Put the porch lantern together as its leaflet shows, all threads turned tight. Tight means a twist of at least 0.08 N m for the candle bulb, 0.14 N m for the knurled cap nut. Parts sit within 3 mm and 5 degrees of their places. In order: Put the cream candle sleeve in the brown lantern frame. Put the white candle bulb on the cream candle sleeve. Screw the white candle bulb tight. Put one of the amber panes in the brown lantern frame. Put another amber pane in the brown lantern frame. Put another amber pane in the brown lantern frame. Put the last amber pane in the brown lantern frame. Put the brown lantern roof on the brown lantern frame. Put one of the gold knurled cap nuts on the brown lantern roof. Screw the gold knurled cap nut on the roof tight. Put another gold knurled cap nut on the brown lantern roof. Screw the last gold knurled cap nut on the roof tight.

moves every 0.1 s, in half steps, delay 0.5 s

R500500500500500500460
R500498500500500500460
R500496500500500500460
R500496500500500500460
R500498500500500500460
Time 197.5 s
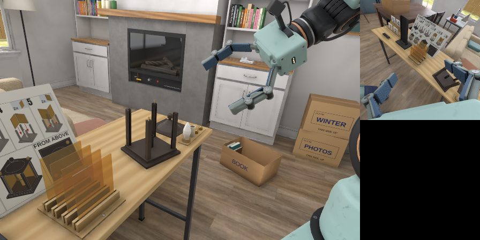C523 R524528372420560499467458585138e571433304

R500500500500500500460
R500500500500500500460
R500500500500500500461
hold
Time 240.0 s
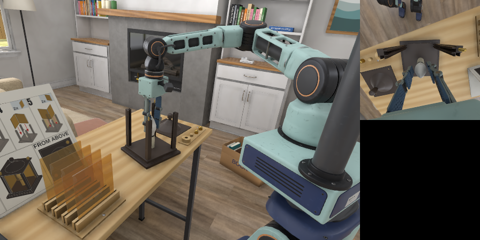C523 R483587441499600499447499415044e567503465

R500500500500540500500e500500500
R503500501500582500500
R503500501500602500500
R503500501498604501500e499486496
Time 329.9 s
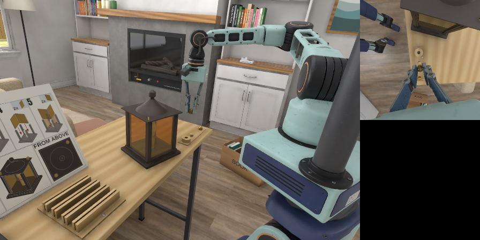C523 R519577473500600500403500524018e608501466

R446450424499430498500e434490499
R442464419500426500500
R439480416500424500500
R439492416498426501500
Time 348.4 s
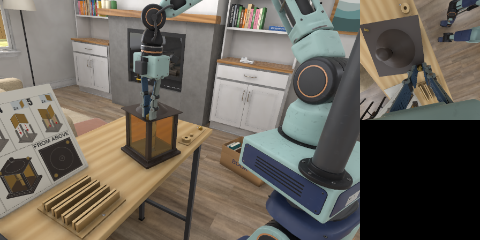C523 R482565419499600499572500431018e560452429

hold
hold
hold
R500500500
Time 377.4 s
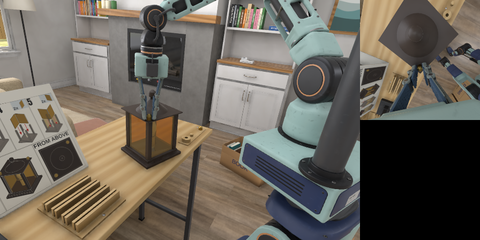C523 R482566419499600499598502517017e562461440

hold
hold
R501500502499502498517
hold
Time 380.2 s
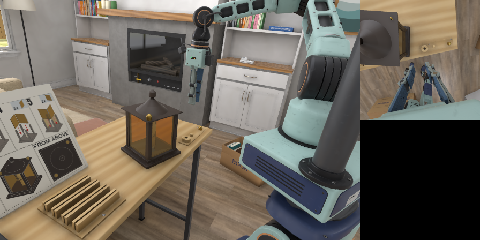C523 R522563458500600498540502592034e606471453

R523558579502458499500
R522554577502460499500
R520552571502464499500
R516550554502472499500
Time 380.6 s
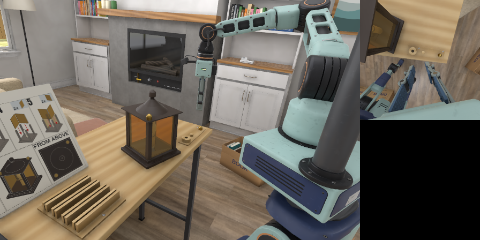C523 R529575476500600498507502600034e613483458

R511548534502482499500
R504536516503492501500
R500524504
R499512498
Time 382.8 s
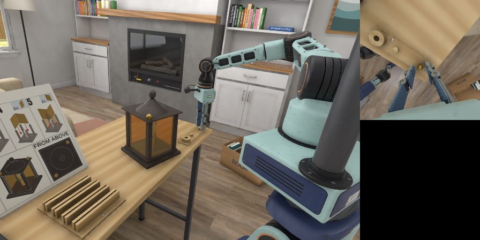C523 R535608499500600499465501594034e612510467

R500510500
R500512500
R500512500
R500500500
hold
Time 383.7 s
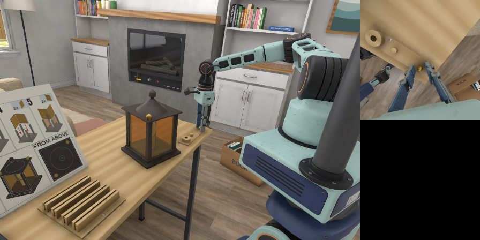C523 R535610499500600500465500594034e612510467

R500498500
R500496500500498500476
R500496500
R502498499500500500500
hold
R500500500
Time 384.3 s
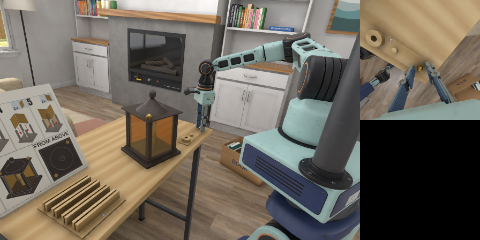C523 R535610499500600499465501594034e612510467

hold
hold
hold
R500484500
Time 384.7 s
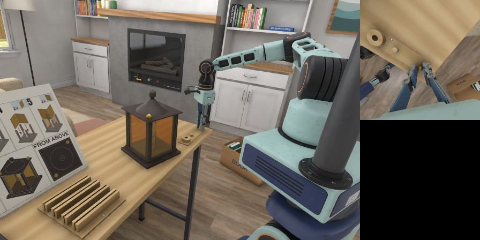C523 R535609499500600499464501593018e612510467

R497464499500498500500
R489448493500486500500
R477442485500470500500
R463444475499450498500e483480500
R451448467499436498500e474488503
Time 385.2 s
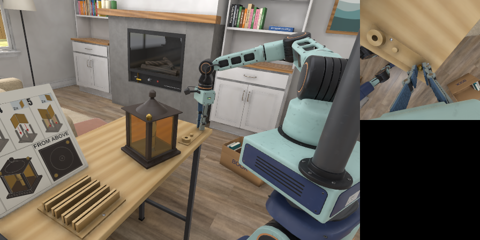C523 R535609499500600499464501593018e612510467

R446450464499430498500
R444450465498428501500
R446450464498428501500
R444448463500426500500e460488502
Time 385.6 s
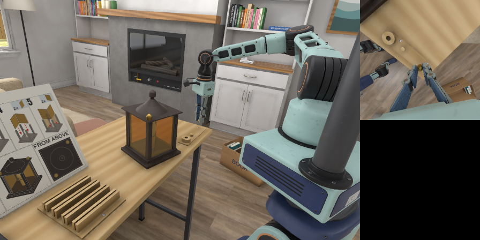C523 R532597496500600500449500586018e611504466

R443448461500428500500e458492503
R443446461497428499500e456492501
R441444460497426499500e451488499
R439444461500428500500e445486497
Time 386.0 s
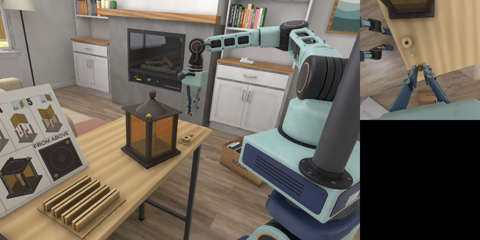C523 R520586489500600499412500547018e605501466

R435440458500428500500e445488495
R435440458500428500500
R438442459500430500500
R441446460500434500500
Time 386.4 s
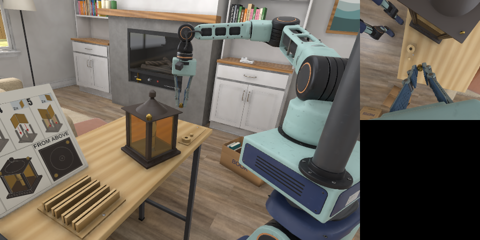C523 R507574480500600499400500493018e596498467

R448456464500442500500
R460474472500454500500
R475496486500474500500
R492514495500492500500
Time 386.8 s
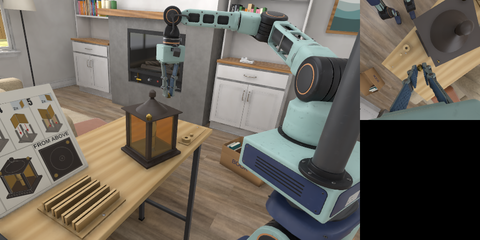C523 R493561471500600499419500441018e583495466

R500516500
R500508500
R500504500
Re497510503
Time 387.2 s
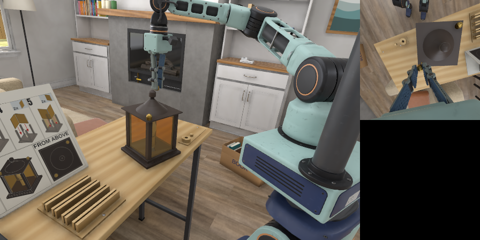C523 R483553464500600500449500414018e571492463

hold
hold
hold
hold
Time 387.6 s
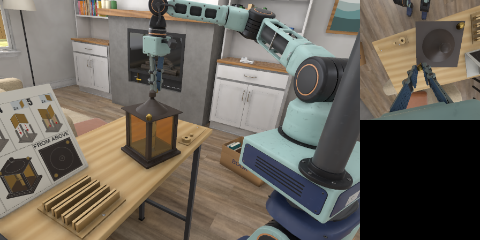C523 R483556463500600499450500413018e570494463

R498504501
R497510499
R497512499
R497510499
R498510501
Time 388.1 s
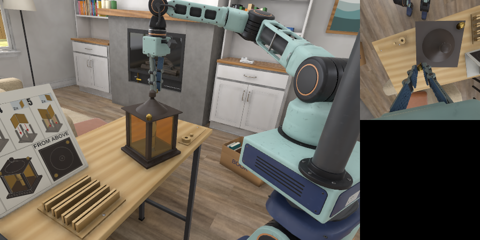C523 R483556463500600500450500414018e570495464

R498512501
R500512500
R500510500500498500500
R500510500
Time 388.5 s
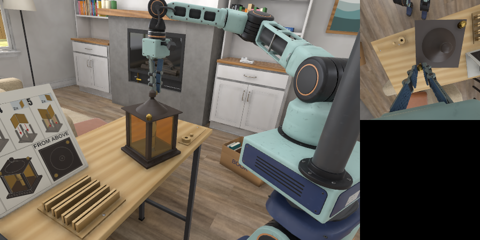C523 R482558463500600500450500414018e570496464

R500510500
R500510500
R500512500
R500512500
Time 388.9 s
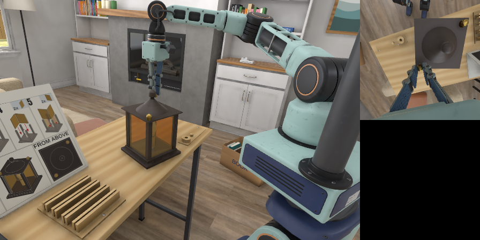C523 R482560463500600499450500413018e570497464

R500510500
R499512498
R499512498
R497512499
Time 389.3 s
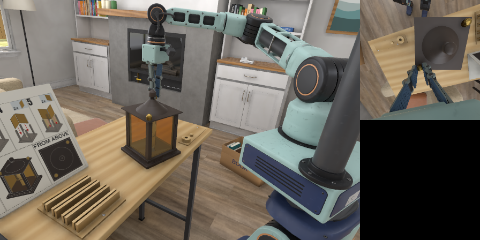C523 R482563463500600500450500413018e570498464

R497516499
R497500499
hold
hold
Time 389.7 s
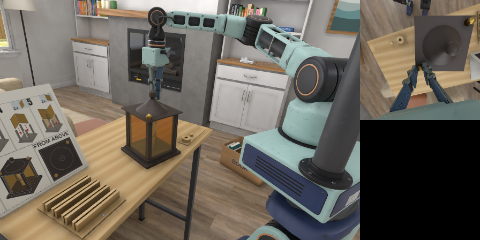C523 R482565464500600500450500413018e570499465

hold
hold
hold
R497502499499544503500
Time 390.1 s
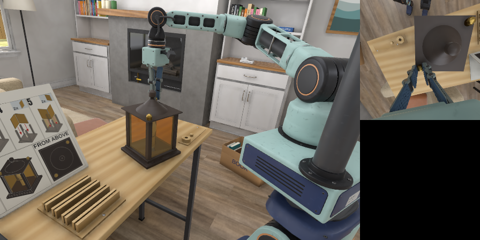C523 R482565464501600500450500413018e570499465

R497502499501590502500
R497502499501606502500
R497502499501606502500e500486496
R500502500500604500500
R500502500498604501500
R500502500501606502500
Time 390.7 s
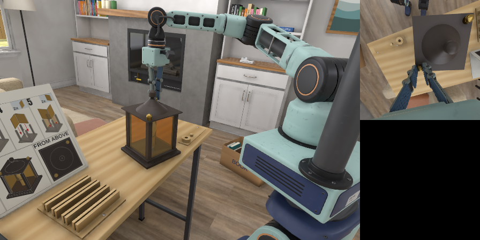C523 R482565464500600499440500420018e570498465

R500502500501604502500
R502502499500604500500e499480492
R502502499500604500500
R502502499502604499500
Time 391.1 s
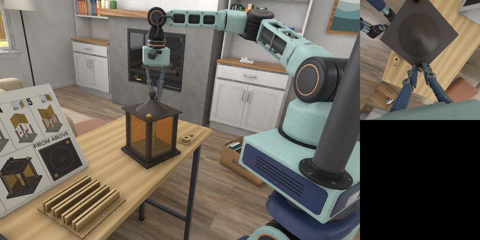C523 R482565463501600499401500488018e570494463

R504502499502604499500
R504502499500604500500e498478490
R504502499500606500500
R505502496500604500500
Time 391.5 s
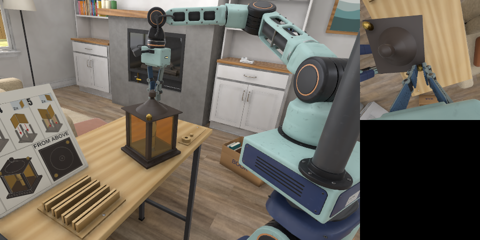C523 R482565463500600499423501564018e570488461

R505502496499604498500
R505502496499604498500
R505500496499604498500e492478484
R504500494499604498500
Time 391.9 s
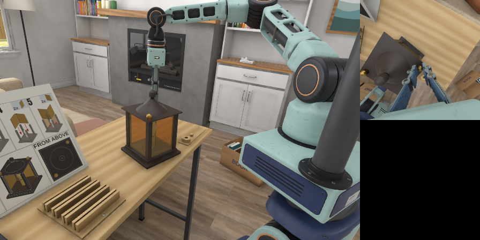C523 R481565464500600499493501600018e569483459

R504500494499606498500
R504498494500604500500
R504498494500604500500
R502496495499604498500
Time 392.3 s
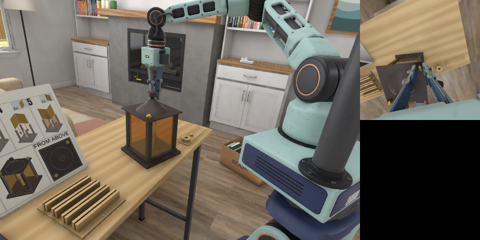C523 R481565464499600499567501575018e568476455

R502496495499606498500
R502496495500602500500e490480478
R502494495500596500500
R502494495500560500500
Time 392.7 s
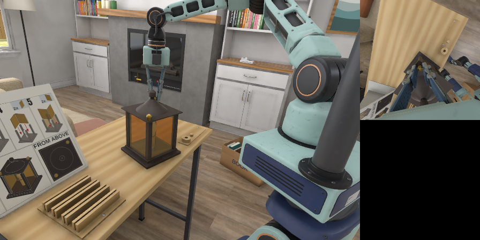C523 R482565464499600500600501504018e566471450

R500494496500522500500
hold
hold
R502498499500500500500
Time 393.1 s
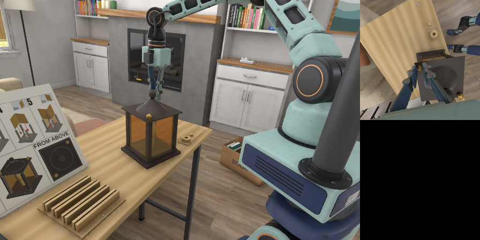C523 R482565464500600499572500431018e563466445

hold
hold
hold
R500500500500500500500
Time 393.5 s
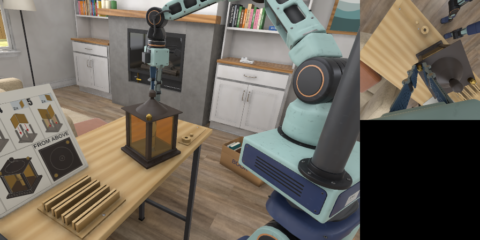C523 R482565464500600499551500414018e562464443

hold
hold
hold
R500500500500500500510
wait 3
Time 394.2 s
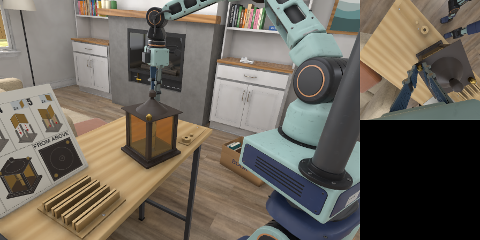C523 R482565464500600499550499414018e562464443

hold
R501498497500470500500
R501496497499428498500
R501496497499402498500
R499500498498398501500
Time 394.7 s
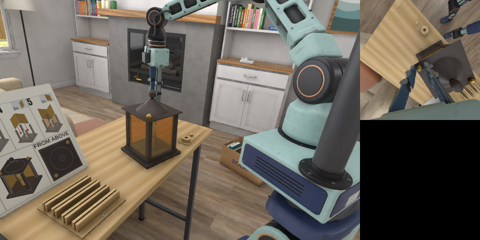C523 R482565464500600499550499414028e562464443

R500500500498398501500
R500500500500396500500e512528527
R498500501500396500500
R498502501500396500500
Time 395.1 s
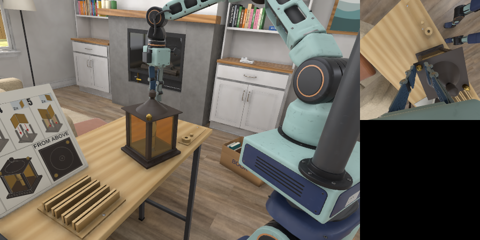C523 R482564464500600499571499430028e563466445

R500502500500396500500
R500502500499396498500
R500500500499398498500e508532521
R500500500500398500500
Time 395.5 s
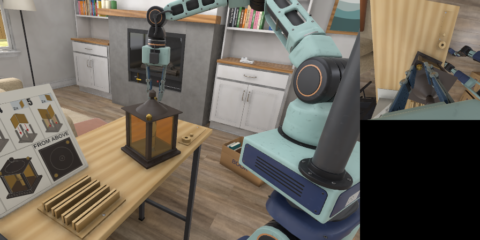C523 R482564463500600499600500501028e566471450

R500500500500398500500
R499500498499396498500
R500502500499398498500
R500502500498398501500e506530517
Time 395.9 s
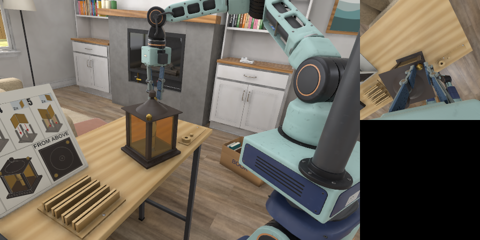C523 R482564463500600499569500573028e568476454

R500500500498398501500
R500500500500398500500
R500502500499396498500
R500502500499396498500e500528511
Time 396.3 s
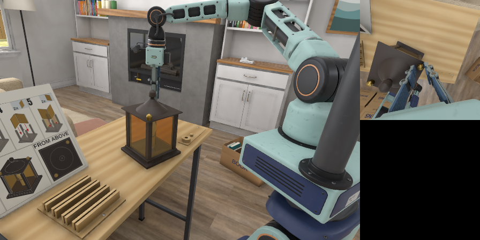C523 R482564463500600500497500600028e569482458

R498502501500396500500
R500500500500396500500
R500500500499396498500e498524507
R500500500499396498500
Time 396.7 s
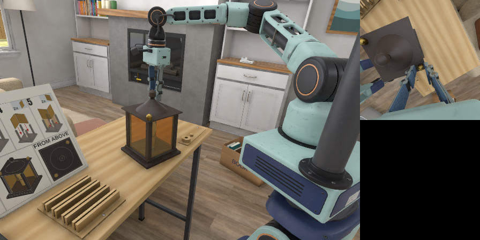C523 R482565463500600499428500569028e570488461

R497500499500398500500
R499500498500398500500e500520506
R500500500500422500500
R501502502500466500500
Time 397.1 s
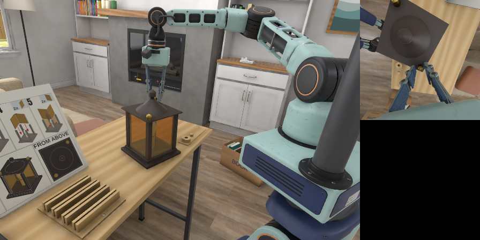C523 R482565463500600499400500496028e570493463

hold
R500500500500500500484
hold
hold
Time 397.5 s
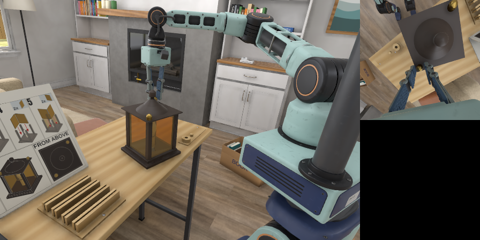C523 R482565463500600499432499427028e570498465

hold
hold
R499500498500526500500
R499500498500568500500
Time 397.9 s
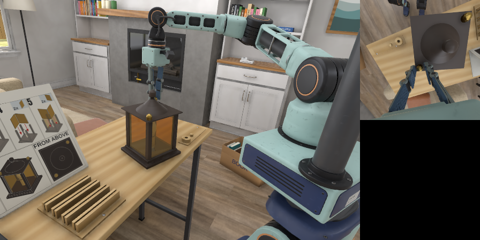C523 R482565464500600499444499417028e570499465

R499500498500594500500
R499500498500600500500e498484494
R499500498500602500500
R499500498500600500500
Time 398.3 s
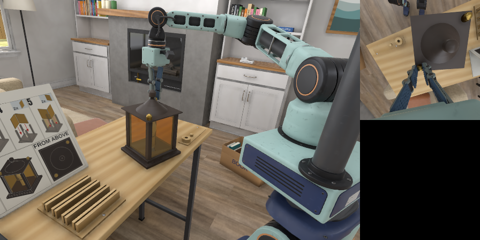C523 R482565464500600499444499417018e570499465

R501500497500600500500e500482494
R501500497500600500500
R501500497500602500500
R501500497502600499500
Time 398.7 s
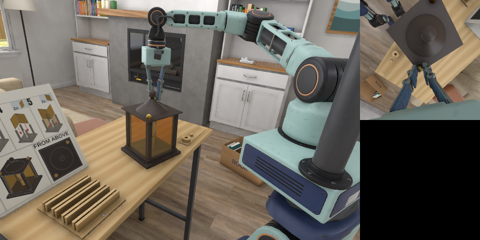C523 R482565464500600499406500467018e570495464

R501500497502602499500e498478490
R502500499500602500500
R504500499501602502500
R503500497500602500500
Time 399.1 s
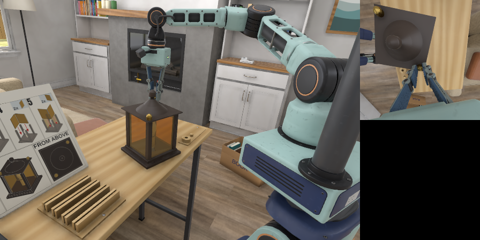C523 R482565464500600499409501542018e570491462

R503500497500584500500
R503500497500554500500
R503500497499538498500
R503500497499534498500
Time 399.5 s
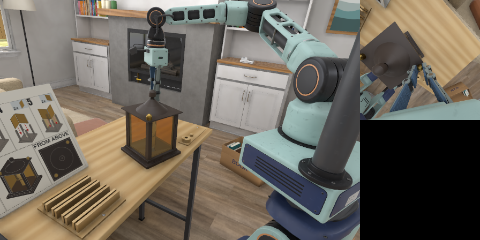C523 R482565464500600499465501594018e569486460

R503500497500532500500e499498498
R503500497500534500500
R503500497499550498500
R503500497499578498500
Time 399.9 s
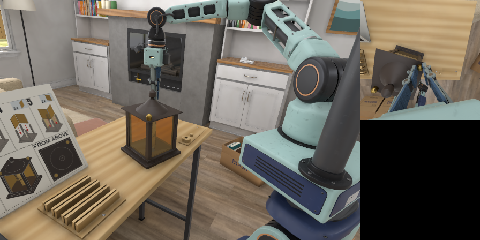C523 R482565464499600499525501597018e569480457

R503500497500596500500
R503500497500600500500
R503500497500602500500
R503500497499602498500e489478483
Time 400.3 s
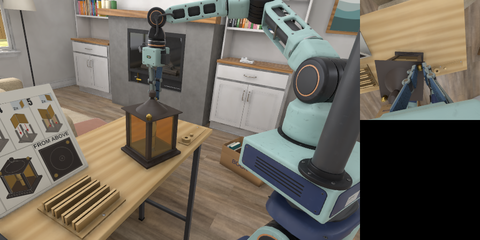C523 R482565464499600500550501587018e569479456

R503500497499600498500
R503500497500600500500
R503500497500602500500
R503500497499600498500
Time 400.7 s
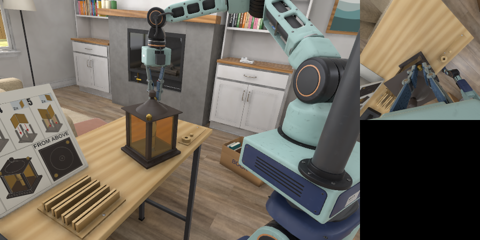C523 R482565464499600499593501537018e567474452

R503500497499584498500
R503500497501556497500
R504500499499540498500
R504500499500534500500
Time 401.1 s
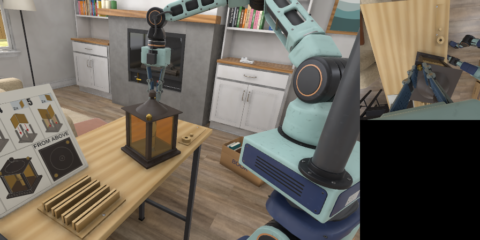C523 R482565464499600499592500461018e565468448

R504500499500532500500
R503500497499532498500
R503500497499524498500
R503498497499510498500
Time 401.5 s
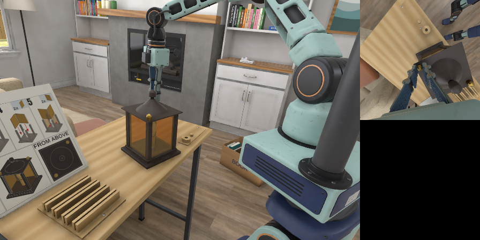C523 R481565464500600499553500415017e562464443

hold
hold
R500500500500500500500
hold
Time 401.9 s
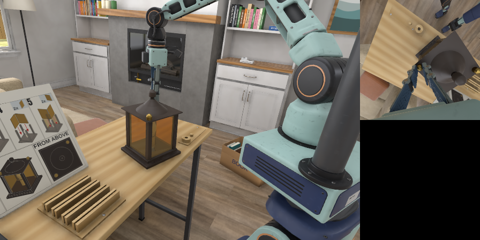C523 R481565464500600499529500404017e561463441

hold
hold
R502500499500500500511
hold
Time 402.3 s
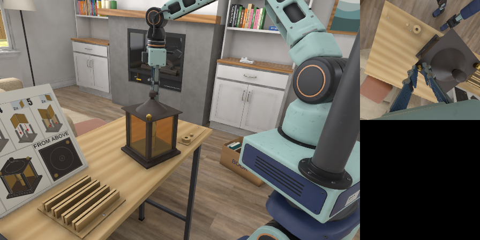C523 R481565464500600499524499403017e560463441

hold
hold
R500500500500494500500
R500500500499460498500
R502500499499420498500
